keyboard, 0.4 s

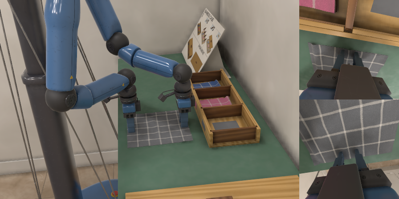R -132 812 1276, 0 100 0, 7 0 -100, 36. L 87 812 1290, 0 100 0, 6 0 -100, 30. Base. Camera 825, -3 47 88, 100 7 0

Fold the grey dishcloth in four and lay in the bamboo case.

R> f1 x36 L> f1 w1 x30
